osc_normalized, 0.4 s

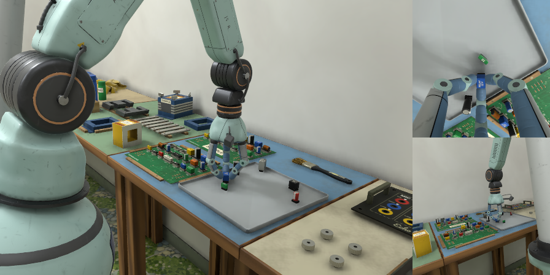R 374 81 33, 0 0 -100, -48 88 0, 15, tips 0 -17 146, 14 7 146, -13 7 146. Base. Camera -108 -641 411, 48 82 -31, 87 -49 3

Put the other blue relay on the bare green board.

[0.001, 0.152, 0.237, 0.000, -0.001, 0.116, 0.99, 0.000, 0.000, 0.000, 0.000, 0.000, 0.000, 0.000, 0.000, 0.000, 0.000, 0.000, 0.000]
